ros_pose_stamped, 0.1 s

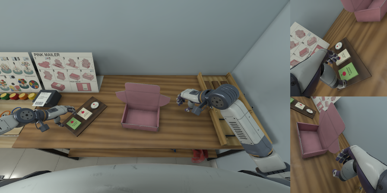R 434 -199 1003, 0 0 -100, 83 56 0, 29, tips 16 25 124, 21 69 125, 4 69 125, -13 69 122, -28 71 109. L 422 461 873, 0 0 -100, -86 51 0, 72, tips 15 -3 124, 21 -90 125, 4 -90 125, -12 -91 121, -28 -92 108. Base. Head 0 54. Camera 122 0 1527, 58 0 -81, 0 -100 0
right_pose: {position: {x: 0.4344, y: -0.1993, z: 1.0025}, orientation: {x: -0.468, y: -0.884, z: -0.001, w: 0.001}}
right_gripper: {position: 0.0293}
right_thumb: {thumb_x: 0.0156, thumb_y: 0.0245, thumb_z: 0.1242}
right_index: {index_x: 0.0211, index_y: 0.0688, index_z: 0.1252}
right_middle: {middle_x: 0.0039, middle_y: 0.0688, middle_z: 0.1253}
right_ring: {ring_x: -0.0127, ring_y: 0.0689, ring_z: 0.1216}
right_little: {little_x: -0.0277, little_y: 0.0714, little_z: 0.1093}
left_pose: {position: {x: 0.4219, y: 0.4611, z: 0.8728}, orientation: {x: -0.493, y: 0.870, z: 0.001, w: 0.003}}
left_gripper: {position: 0.0719}
left_thumb: {thumb_x: 0.0149, thumb_y: -0.0033, thumb_z: 0.1240}
left_index: {index_x: 0.0209, index_y: -0.0902, index_z: 0.1254}
left_middle: {middle_x: 0.0041, middle_y: -0.0904, middle_z: 0.1249}
left_ring: {ring_x: -0.0122, ring_y: -0.0910, ring_z: 0.1214}
left_little: {little_x: -0.0278, little_y: -0.0922, little_z: 0.1079}
base: {forward: 0.0000, left: 0.0000, turn_left: 0.000}
head: {pan: -0.001, tilt: 0.951}

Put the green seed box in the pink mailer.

right_pose: {position: {x: 0.4346, y: -0.1991, z: 1.0023}, orientation: {x: -0.468, y: -0.884, z: -0.001, w: 0.002}}
right_gripper: {position: 0.0295}
right_thumb: {thumb_x: 0.0155, thumb_y: 0.0247, thumb_z: 0.1241}
right_index: {index_x: 0.0211, index_y: 0.0695, index_z: 0.1253}
right_ring: {ring_x: -0.0126, ring_y: 0.0684, ring_z: 0.1216}
right_little: {little_x: -0.0277, little_y: 0.0710, little_z: 0.1093}
left_pose: {position: {x: 0.4219, y: 0.4610, z: 0.8418}, orientation: {x: -0.497, y: 0.868, z: 0.000, w: 0.002}}
left_gripper: {position: 0.0720}
left_thumb: {thumb_x: 0.0149, thumb_y: -0.0028, thumb_z: 0.1237}
left_index: {index_x: 0.0210, index_y: -0.0904, index_z: 0.1255}
left_middle: {middle_x: 0.0041, middle_y: -0.0903, middle_z: 0.1248}
left_little: {little_x: -0.0280, little_y: -0.0925, little_z: 0.1077}
head: {pan: -0.004, tilt: 0.950}
